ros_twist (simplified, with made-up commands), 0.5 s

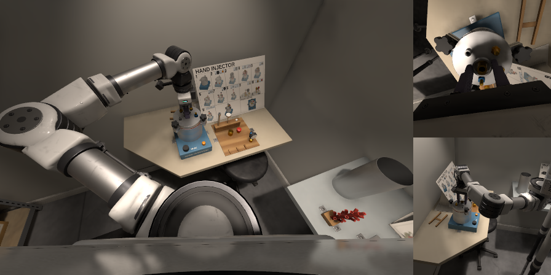R 687 79 188, -1 0 -100, 98 18 -1, 39. Base. Head -1 55. Camera 242 -1 624, 57 -1 -82, -2 -100 0

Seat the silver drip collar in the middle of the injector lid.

twist: {linear: {x: 0.000, y: 0.000, z: -0.016}, angular: {x: 0.00, y: -0.01, z: 0.00}}
gripper: {position: 0.054}
cmd_vel: {linear: {x: 0.000, y: 0.000}, angular: {z: 0.000}}
head: {pan: 0.00, tilt: 0.00}
